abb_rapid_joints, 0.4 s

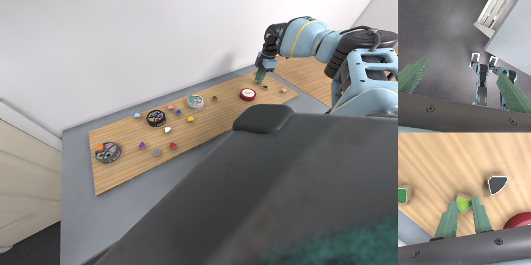R joints 129 83 -110 58 -83 81 -76, 402 -738 837, 0 0 -100, -77 64 0, 23. L joints 6 114 39 132 115 -85 53, 360 318 998, -1 0 -100, 0 -100 0, 110. Torso joints 361. Base. Head -46 54. Camera 181 -52 1252, 41 -42 -81, -72 -70 0
T_ROB_R: MoveAbsJ [128.8,83.0,-110.1,58.1,-83.1,80.6,-75.5], vmax, fine, tool0;
T_ROB_R: g_MoveTo 23.0;
T_ROB_L: MoveAbsJ [6.3,114.0,39.0,131.6,115.1,-84.9,53.3], vmax, fine, tool0;
T_ROB_L: g_MoveTo 110.0;
Set_torso [360.7];
Set_base [0.0,0.0,0.0];
Set_head [-45.8,54.4];

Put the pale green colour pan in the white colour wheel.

T_ROB_R: MoveAbsJ [133.9,84.0,-105.7,60.6,-87.9,88.7,-75.6], vmax, fine, tool0;
T_ROB_R: g_MoveTo 20.0;
Set_base [-0.2,0.0,0.0];
